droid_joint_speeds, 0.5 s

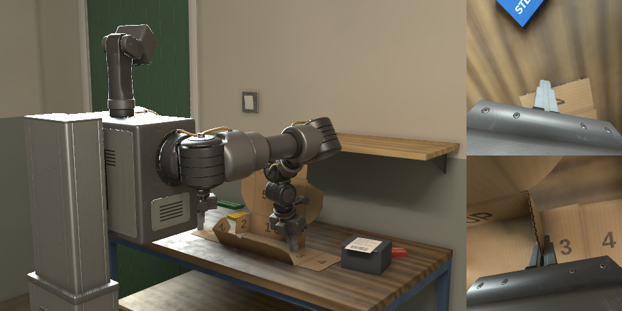R joints 94 12 -120 89 -55 -15 -15, 608 -115 17, 35 1 -94, 3 -100 0, 3. L joints 94 27 -119 84 -67 0 28, 580 284 13, 6 10 -99, 87 -50 0, 0. Torso joints 701. Base. Camera -759 -1096 598, 73 66 -17, 67 -74 -1

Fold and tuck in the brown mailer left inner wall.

[0.00, 0.00, 0.00, 0.00, 0.00, 0.00, 0.00, 0.97, 0.03, 0.06, 0.05, 0.04, 0.02, 0.06, -0.03, 1.00, 0.000, 0.000, 0.000, 0.000]
